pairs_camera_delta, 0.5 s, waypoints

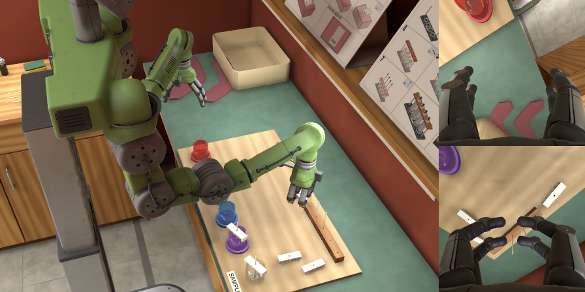R 254 165 1595, 1 75 66, 46 -59 66, 17, tips 19 -17 130, 18 16 131, -18 16 131, -18 -16 131. L -132 -181 1966, 2 76 65, -97 -13 18, 126, tips 18 74 147, 18 -74 146, -18 -74 147, -18 74 147. Base. Camera 1301, -2 -76 -65

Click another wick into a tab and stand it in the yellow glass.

R: position x=+90 y=+39 z=-25 rotation rx=-0.6 ry=+0.2 rz=-0.3 grip=-1 thumb thumb_x=+0 thumb_y=+0 thumb_z=+0 index index_x=+0 index_y=+0 index_z=+0 middle middle_x=+0 middle_y=+0 middle_z=+0 ring ring_x=+0 ring_y=-1 ring_z=+0 | L: position x=+0 y=+0 z=+0 rotation rx=+0.1 ry=-0.1 rz=+0.0 thumb thumb_x=+0 thumb_y=+0 thumb_z=+0 index index_x=+0 index_y=+0 index_z=+0 middle middle_x=+0 middle_y=+0 middle_z=+0 ring ring_x=+0 ring_y=+0 ring_z=+0 | base forward=+0 left=+0 turn_left=+0.0
